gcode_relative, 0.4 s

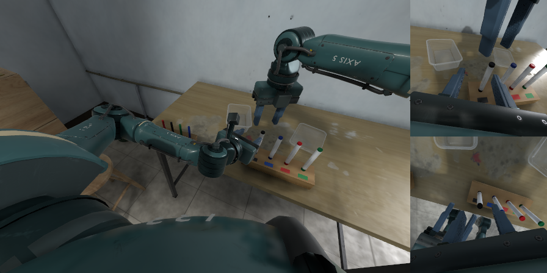R 515 31 191, -1 0 -100, 52 -85 0, 51. L 476 62 140, 91 -24 -35, -25 -97 0, 52. Base. Camera 102 36 495, 62 31 -72, 45 -89 0

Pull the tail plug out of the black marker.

T1 G91 G1 X3.8 Y6.4 Z-8.9 A-0.1 B0.1 C1.7 S50.5
T2 G91 G1 X-2.4 Y-5.5 Z-9.0 A-0.5 B-0.7 C0.1 S51.9
